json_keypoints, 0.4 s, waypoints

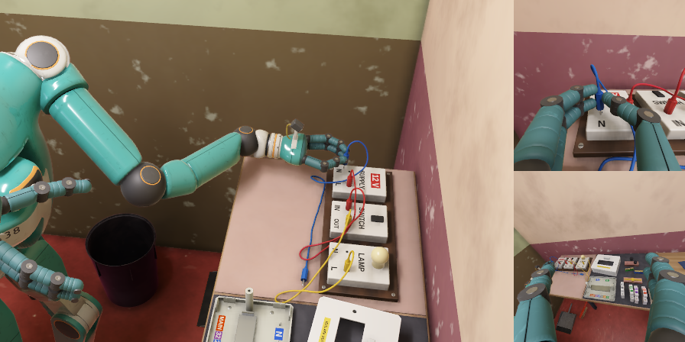R 500 -187 451, 78 53 -35, 50 -85 -18, 126, tips 0 -75 146, 12 74 147, -12 74 147. L 648 507 80, 96 27 -6, 26 -96 -3, 5, tips 0 12 143, 12 -11 145, -12 -11 146. Base. Camera 905 -522 998, -31 66 -68, 91 42 0
{"right": {"points": [406.6, -250.1, 492.1, 463.4, -124.8, 463.4, 536.2, -248.8, 437.8], "thumb": [0.0, -74.9, 145.6], "index": [11.5, 73.6, 146.7], "middle": [-11.5, 73.6, 146.7]}, "left": {"points": [532.2, 474.7, 86.8, 651.0, 494.3, 79.2, 644.3, 518.8, 80.0], "thumb": [0.0, 11.7, 143.4], "index": [11.5, -10.7, 145.0], "middle": [-11.5, -11.0, 145.8]}, "base": [0.0, 0.0, 0.000]}

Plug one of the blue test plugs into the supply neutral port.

{"right": {"points": [406.3, -250.2, 492.7, 463.1, -124.9, 464.2, 535.9, -249.0, 438.6]}, "left": {"points": [542.7, 472.1, 79.4, 660.1, 498.5, 76.1, 654.2, 517.5, 77.6], "thumb": [0.0, 3.4, 140.0], "index": [11.5, -4.4, 142.7], "middle": [-11.5, -2.2, 142.5]}}
